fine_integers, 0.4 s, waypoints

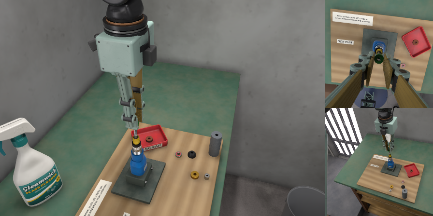R 795 -18 283, 0 0 -100, 0 -100 0, 22. Camera 555 454 727, 25 -74 -62, -95 -32 0
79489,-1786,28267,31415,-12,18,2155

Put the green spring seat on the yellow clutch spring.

79494,-1787,27164,31421,-15,28,1646
